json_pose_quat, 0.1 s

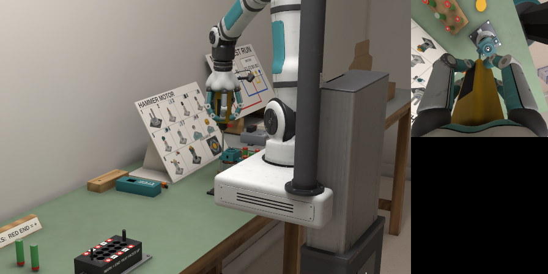R 405 -243 1099, 1 -1 -100, -2 100 -1, 34, tips 0 -29 145, 26 -11 145, 10 21 143, -5 23 144, -24 -5 145. Base. Camera -581 1463 1594, 50 -82 -27, -85 -52 0
{"arm": {"position": [0.405, -0.243, 1.099], "rotation": [0.007, -0.012, 1.000, -0.006], "gripper": 0.034, "thumb": [0.000, -0.029, 0.145], "index": [0.026, -0.011, 0.145], "middle": [0.010, 0.021, 0.143], "ring": [-0.005, 0.023, 0.144], "little": [-0.024, -0.005, 0.145]}, "base": [0.000, 0.000, 0.000]}

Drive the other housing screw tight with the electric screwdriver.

{"arm": {"position": [0.404, -0.243, 1.092], "rotation": [0.006, -0.003, 1.000, -0.005], "gripper": 0.020, "thumb": [0.000, 0.015, 0.112], "index": [-0.025, 0.008, 0.093], "middle": [-0.014, -0.020, 0.095], "ring": [0.014, -0.021, 0.094], "little": [0.026, 0.006, 0.093]}}
